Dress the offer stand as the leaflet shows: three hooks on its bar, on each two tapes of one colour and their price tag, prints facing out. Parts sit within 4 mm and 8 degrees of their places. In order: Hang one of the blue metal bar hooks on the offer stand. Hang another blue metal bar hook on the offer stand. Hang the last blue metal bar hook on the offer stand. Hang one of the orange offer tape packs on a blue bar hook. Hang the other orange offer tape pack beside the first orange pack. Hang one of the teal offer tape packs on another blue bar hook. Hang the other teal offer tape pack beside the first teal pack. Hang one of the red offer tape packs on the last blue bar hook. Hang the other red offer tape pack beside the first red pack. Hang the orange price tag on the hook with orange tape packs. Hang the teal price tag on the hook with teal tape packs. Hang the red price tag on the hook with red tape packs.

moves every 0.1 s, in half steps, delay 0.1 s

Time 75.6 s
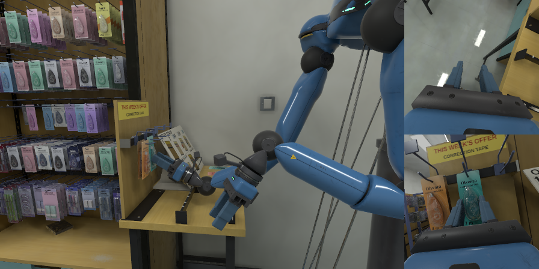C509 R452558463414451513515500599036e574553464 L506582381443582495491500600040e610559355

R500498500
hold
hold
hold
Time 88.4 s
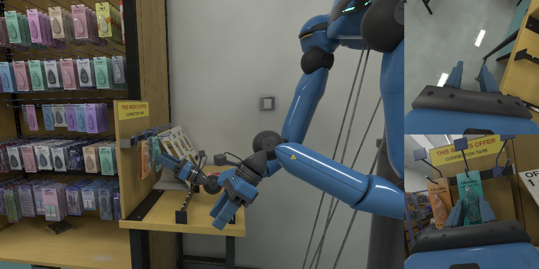C509 R456558462413453514516500599036e581556464 L506582381443582495491500600040e610559355

hold
hold
hold
hold
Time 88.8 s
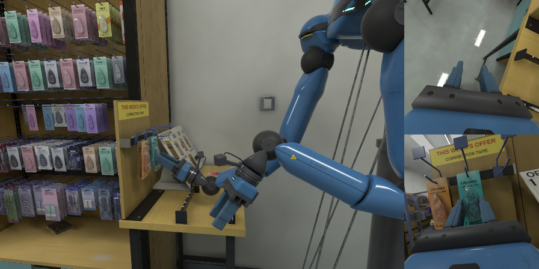C509 R456558463413452514516500599036e579555464 L506582381443582495491500600040e610559355

R500500500499500502516
hold
hold
hold
hold
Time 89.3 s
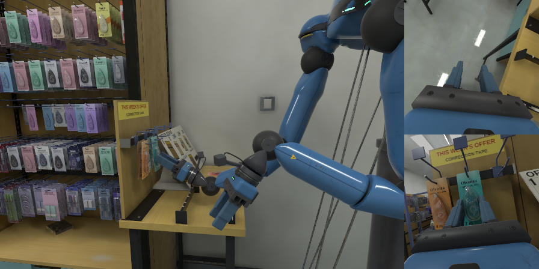C509 R456558462414451514516500599036e579555464 L506582381443582495491500600040e610559355

hold
hold
hold
hold
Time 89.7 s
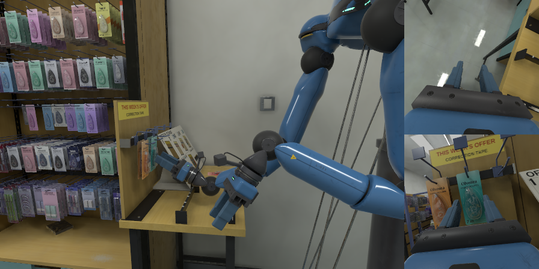C509 R456558462414451514516500599052e579555464 L506582381443582495491500600040e610559355

R517502498
R534504496501500498500
R541506497502498494500
R542508502501494488500
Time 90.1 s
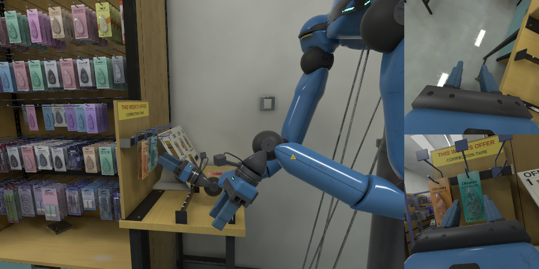C509 R459559462413452514516500599052e583556465 L506582381443582495491500600040e610559355

R539514521502494478500
R536518541504494470500
R534520550502496466500
R535522553502500466500
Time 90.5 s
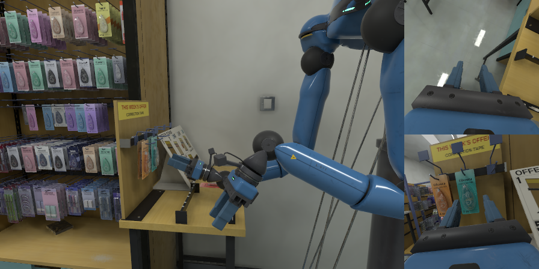C509 R468562466406466509511496599052e599560468 L506582381443582495491500600040e610559355

R534524550503500464500
R534524550503500464500
R534524550500502464500
R533526552499504466500
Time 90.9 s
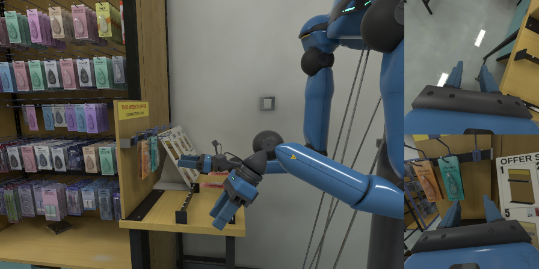C509 R476567478401493508509492599052e613560468 L506582381443582495491500600040e610559355

R533526552499504466500
R536526551499504463500
R538528548496506463500
R540528547497506465500
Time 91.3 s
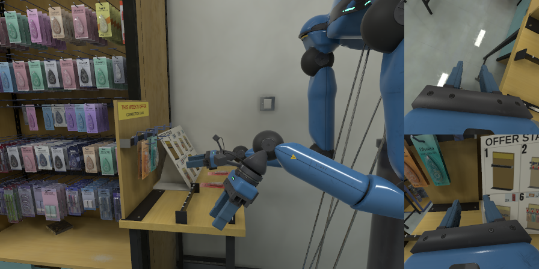C509 R484573489403520511509491599052e619560467 L506582381443582495491500600040e610559355

R540528547497506465500
R541530545494506465500
R545530543493508464500
R549532541492508465500
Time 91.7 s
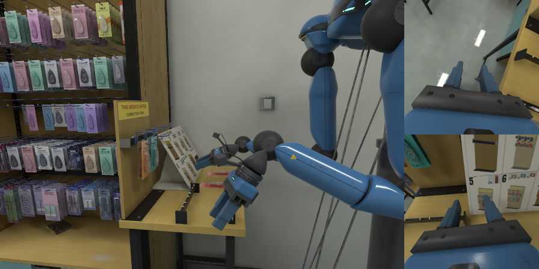C509 R493579499412545513511492599052e620560465 L506582381443582495491500600040e610559355

R551534538492508465500
R554536535492508465500
R556536529490508467500
R557538522489508469500
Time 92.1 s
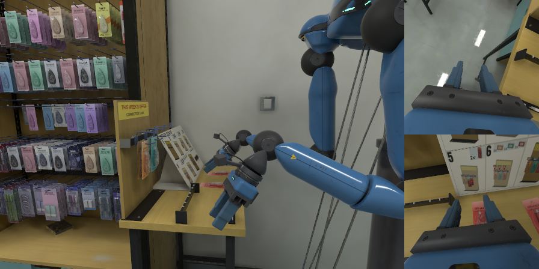C509 R504587507428568514515495599052e618560465 L506582381443582495491500600040e610559355

R551534513491506473500
R540526504493504479500
R526518500496502486500
R516510500496500492500
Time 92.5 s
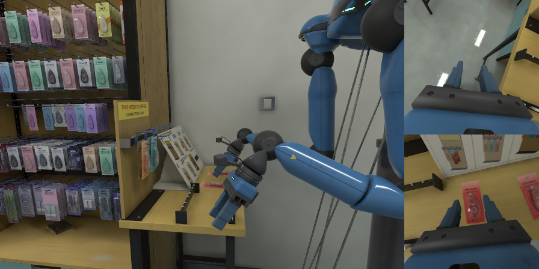C509 R515593510442581512518499598052e617560464 L506582381443582495491500600040e610559355

R507504501498500496500
R503502500
hold
hold
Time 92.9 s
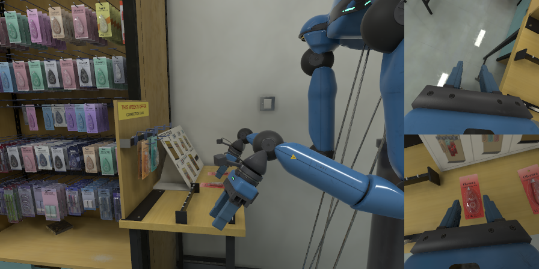C509 R518596510447584511519500598052e617560464 L506582381443582495491500600040e610559355

hold
R493514499
R486528499500500500497
R486536499
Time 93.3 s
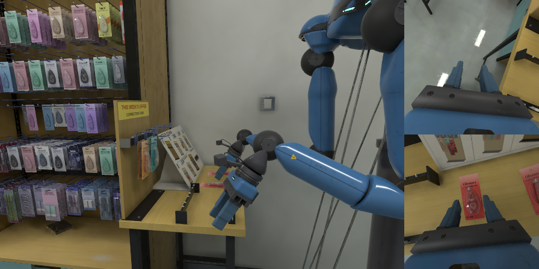C509 R517598510447584510519500598052e617560464 L506582381443582495491500600040e610559355

R490538500
R494530501
R498518499
R501508498
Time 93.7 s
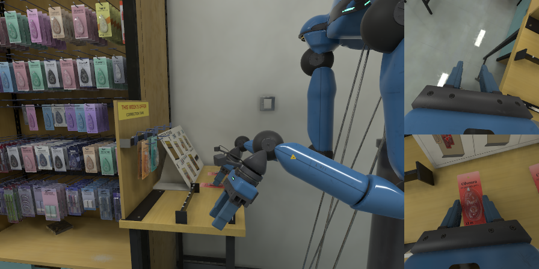C509 R515605510447584510519500598049e616560465 L506582381443582495491500600040e610559355

hold
R500502500
R500500500500500500460
R500500500500500500460
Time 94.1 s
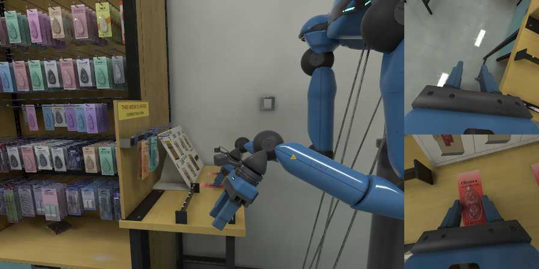C509 R515606510447584511519500598049e616560465 L506582381443582495491500600040e610559355

R500500500500500500460
hold
R500498500500500500460
R500500500500500500490
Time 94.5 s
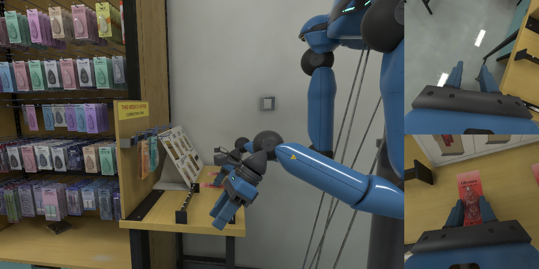C509 R515606510447584511519500598036e616560465 L506582381443582495491500600040e610559355

R500500500500500500490
R500500500500500500490
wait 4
R500482500
R497464500
R478450503504498511500
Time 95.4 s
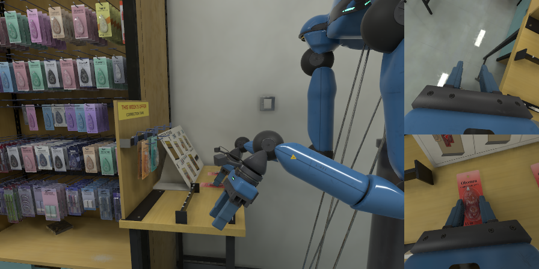C509 R515605510447584510519500598036e616560465 L506582381443582495491500600040e610559355

R456442501508496522500
R444438497510496529500
R442438490510494533500
R448442482510494536500
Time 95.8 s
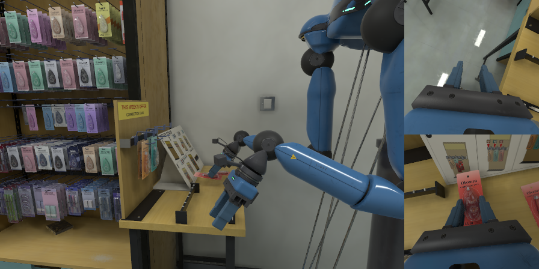C509 R507592510435575514517497598036e615560466 L506582381443582495491500600040e610559355

R455444477510494536500
R461446472510494536500
R465450470507496536500
R469454468506496535500
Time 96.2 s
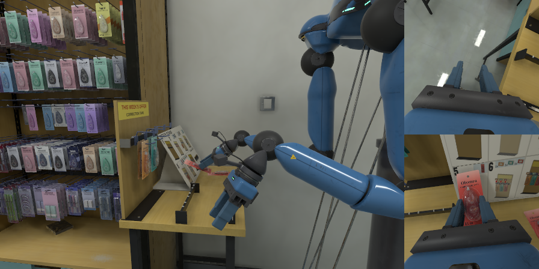C509 R496580505417554515514493599036e617560465 L506582381443582495491500600040e610559355

R470456466507496536500
R473458466506496538500
R476460463504496537500
R479462463503498535500
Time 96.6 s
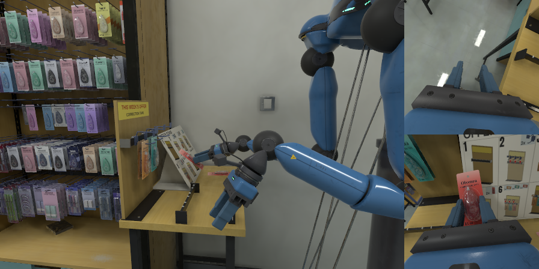C509 R490571499407532515513492599036e621560465 L506582381443582495491500600040e610559355

R477462461501498537500
R477464459501498537500
R477464459501500537500
R473466460500500536500
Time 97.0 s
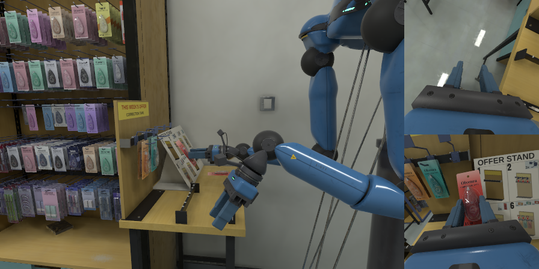C509 R484562490401502514514494599036e621560466 L506582381443582495491500600040e610559355

R469468462498502534500
R468474470498504529500
R469484481498504522500
R476492491499502514500
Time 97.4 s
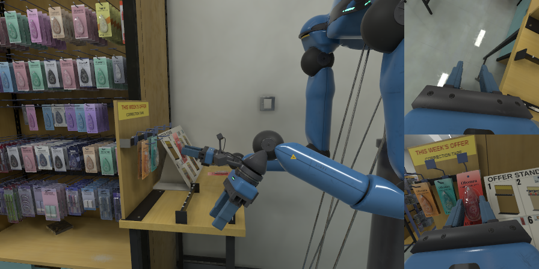C509 R477556482404477516517498599036e613560468 L506582381443582495491500600040e610559355

R484496498501502508500
R492498501499502504500
hold
R500500500500500500500
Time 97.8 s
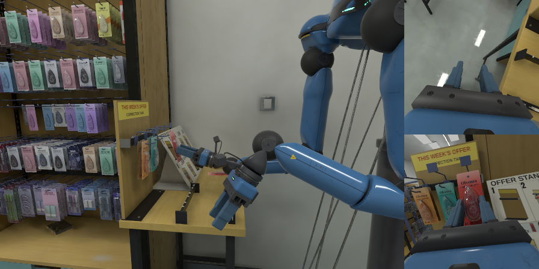C509 R473555481406470518519500598036e607560469 L506582381443582495491500600040e610559355

hold
hold
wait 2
R496502502502500501500
R492506501
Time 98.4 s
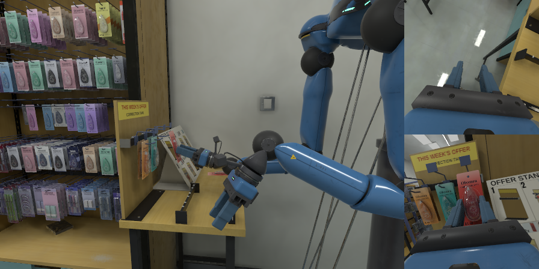C509 R473555481407469518519500598036e607560469 L506582381443582495491500600040e610559355

R489506501
R489504501
R490502503500500503500
R492504501
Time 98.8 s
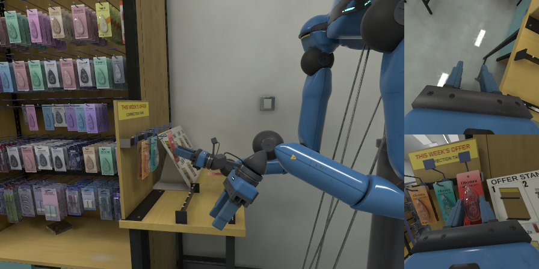C509 R471556481407468518519500598036e605560469 L506582381443582495491500600040e610559355

R492504501
R492502501
R494500501
R497500500
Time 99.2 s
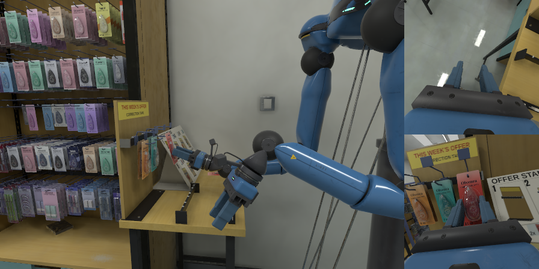C509 R469557482407468518519500598036e602560469 L506582381443582495491500600040e610559355

hold
hold
R493502502502500504500
R486502502502500507500
R483504502499500507500
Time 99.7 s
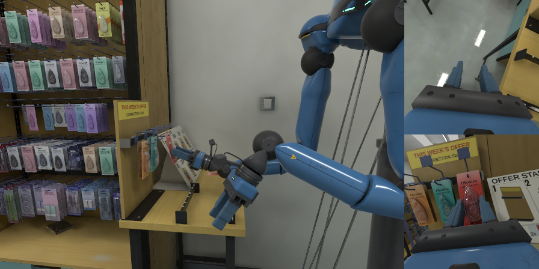C509 R468557482408466518519499598036e600560469 L506582381443582495491500600040e610559355

R483504502501500506500
R485502503502500507500
R485500503501500508500
R478500503501500508500
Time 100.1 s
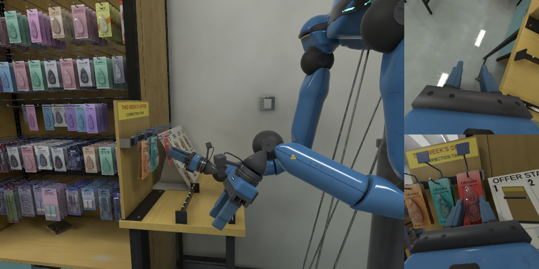C509 R464558483409461517519499598036e595559469 L506582381443582495491500600040e610559355

R471500505501500508500
R468502505501500508500
R471502505501500508500
R479500504502500507500
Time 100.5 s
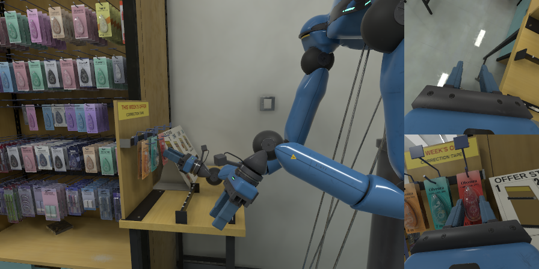C509 R459558483412455517519500598036e585557470 L506582381443582495491500600040e610559355

R486498502
R492498501
R497500500499500502500
R500500500
